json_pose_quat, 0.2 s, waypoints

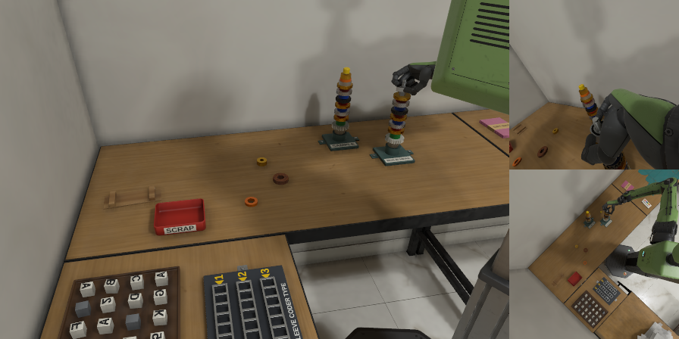R 403 -365 228, 24 77 -59, 96 -28 2, 16, tips 19 24 107, 18 66 105, 6 44 71, -10 41 65. Base. Camera -154 685 704, 63 -54 -56, -66 -75 -2
{"arm": {"position": [0.403, -0.365, 0.228], "rotation": [0.262, -0.711, -0.538, -0.369], "gripper": 0.016, "thumb": [0.019, 0.024, 0.107], "index": [0.018, 0.066, 0.105], "middle": [0.006, 0.044, 0.071], "ring": [-0.010, 0.041, 0.065]}, "base": [0.000, 0.000, 0.000]}

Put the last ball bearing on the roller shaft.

{"arm": {"position": [0.403, -0.367, 0.225], "rotation": [0.270, -0.709, -0.533, -0.375], "gripper": 0.017, "thumb": [0.017, 0.025, 0.106], "index": [0.016, 0.071, 0.111], "middle": [0.006, 0.044, 0.077], "ring": [-0.010, 0.041, 0.066]}}
